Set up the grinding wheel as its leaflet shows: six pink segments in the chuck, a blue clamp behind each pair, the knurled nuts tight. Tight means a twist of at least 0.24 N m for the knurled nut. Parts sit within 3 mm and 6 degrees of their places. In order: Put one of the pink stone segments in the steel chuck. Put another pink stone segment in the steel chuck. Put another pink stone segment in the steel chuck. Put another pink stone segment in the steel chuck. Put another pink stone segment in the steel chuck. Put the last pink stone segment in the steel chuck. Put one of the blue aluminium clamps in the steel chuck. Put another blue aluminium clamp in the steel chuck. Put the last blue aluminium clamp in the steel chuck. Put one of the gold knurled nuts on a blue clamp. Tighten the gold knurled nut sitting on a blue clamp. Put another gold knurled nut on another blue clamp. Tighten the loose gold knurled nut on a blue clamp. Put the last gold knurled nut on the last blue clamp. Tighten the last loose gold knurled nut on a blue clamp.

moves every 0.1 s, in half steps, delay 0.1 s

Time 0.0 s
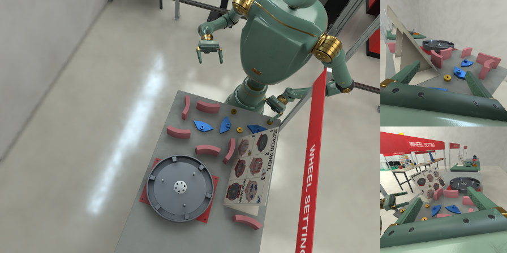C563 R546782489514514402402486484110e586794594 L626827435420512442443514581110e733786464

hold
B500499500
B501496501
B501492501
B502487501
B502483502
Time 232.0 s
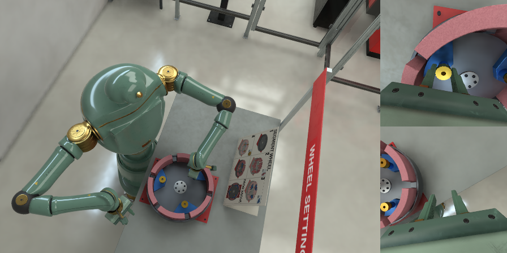C563 R449821288531593478441500419039e361761297 L527844350499600500453500412035e559764411

L498500504500612500500
L498500504500612500500
L498500504500614500500
L498500504500612500500
L500500504500614500500
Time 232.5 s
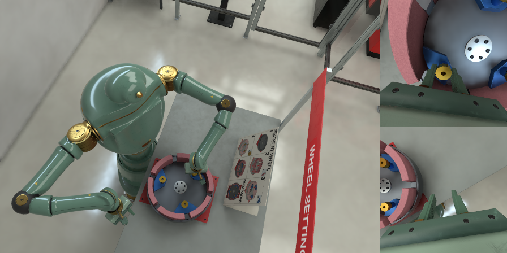C563 R449821288531593478441500419039e361761297 L527844350500600500400500500035e558759409

L500500504499614502500
L500500504500612500500
L501500503500612500500
L501500503500614500500
L501500503500614500500
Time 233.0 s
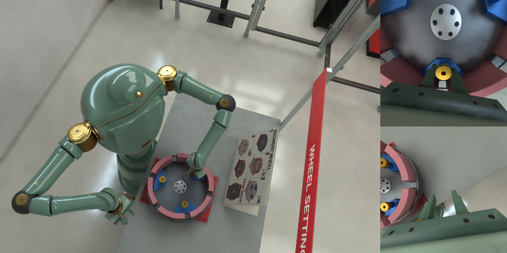C563 R449821288531593478441500419039e361761297 L527844350499600500454499589034e556755407

L501500503500614500500
L501500503498612499500
L501500503498612499500
L499500502500604500500
L499500502500564500500
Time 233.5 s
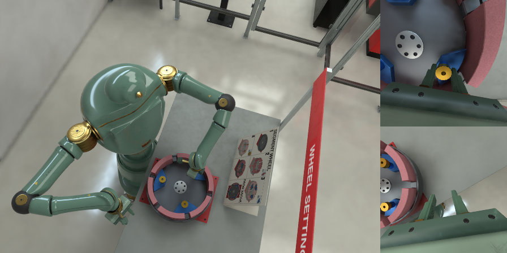C563 R449821288531593478441500419039e361761297 L527844350500600500556500583034e555751406

L499500502500524500500
hold
hold
L500500500500498500512
hold
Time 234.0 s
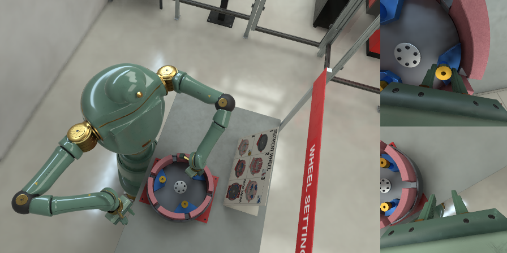C563 R449821288531593478441500419039e361761297 L527844351500600500571500570034e555750405

hold
hold
L499498502500492500500
L499498502500452500500
L500498500500410500500e504506505
L500500500500392500500
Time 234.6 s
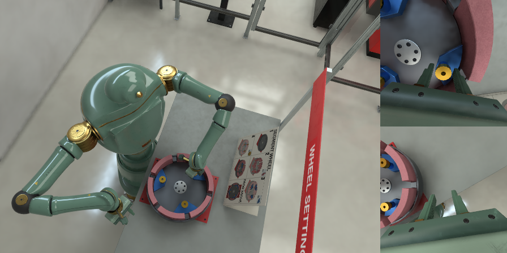C563 R449821288531593478441500419039e361761297 L527844351500600500558500581046e555751405

L500500500500386500500
L500498500500388500500
L501498503500388500500e503506504
L501500503500388500500
L500500500500388500500
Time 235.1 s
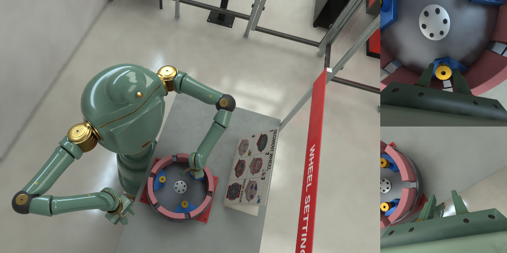C563 R449821288531593478441500419039e361761297 L527844351500600500457499590046e556754407

L500500500500386500500
L500500500500388500500
L499500502500388500500
L499500502500388500500
L500498500502386501500
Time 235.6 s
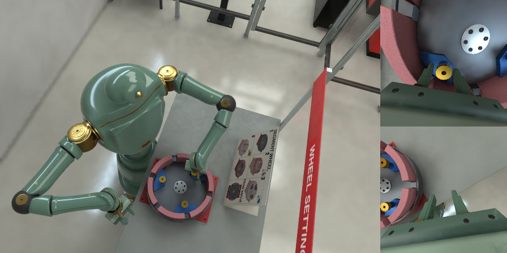C563 R449821288531593478441500419039e361761297 L527844351499600500400499504046e558758409

L500498500502388501500
L499500502501388498500
L499500502501386498500
L500498500500386500500e503514506
L500500500500386500500
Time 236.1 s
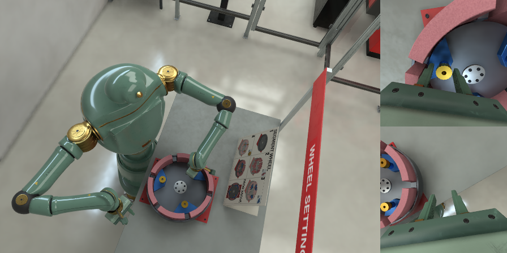C563 R449821288531593478441500419039e361761297 L527844351499600500450500414046e559764410

L499500502500388500500
L499500502500390500500
L500500500502388501500
L500500500502388501500
L499500502500386500500
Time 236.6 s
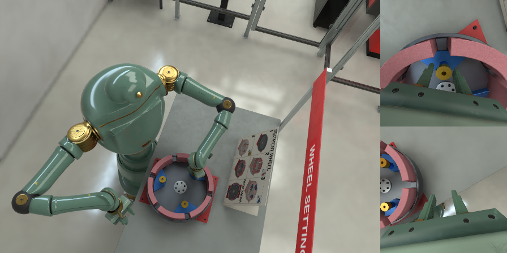C563 R449821288531593478441500419039e361761297 L527844351499600500553501415046e559770412

L499498502500394500500
L499498502500436500500
L500500500
L500500500500498500500
hold
